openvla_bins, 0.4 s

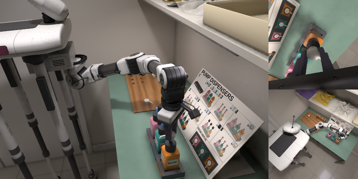R 130 156 708, 7 86 51, -57 46 -68, 30. Base. Camera 703, -6 -85 -52

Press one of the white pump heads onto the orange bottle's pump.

127 111 118 128 128 128 46 128 128 128
